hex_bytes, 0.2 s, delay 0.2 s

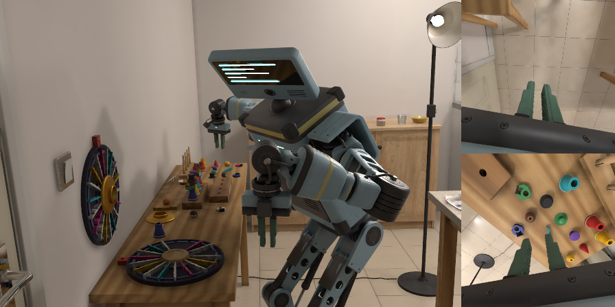R -79 509 2388, 1 99 11, -85 -5 52, 24. L 68 464 1056, -1 100 0, 97 1 -24, 13. Base. Camera 678, -1 23 97, 100 5 0

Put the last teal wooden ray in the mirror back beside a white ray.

6F484BA157D57BC7E7C7D800800800800800800E17800800800
